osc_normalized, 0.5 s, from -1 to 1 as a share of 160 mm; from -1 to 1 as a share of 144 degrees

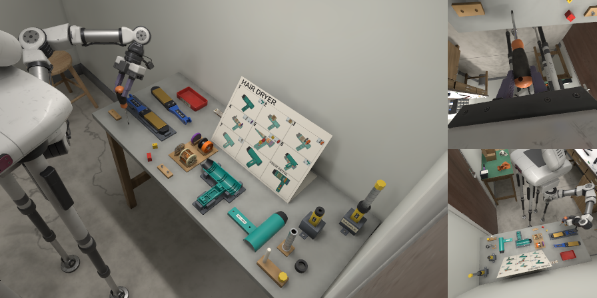R 559 -21 207, -64 6 -76, -9 -100 0, 33. Base. Camera -140 -793 1021, 60 27 -75, 48 -87 7

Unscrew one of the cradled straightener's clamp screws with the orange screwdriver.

[0.004, 0.001, -0.160, -0.003, -0.026, 0.003, 0.49, 0.000, 0.000, 0.000]
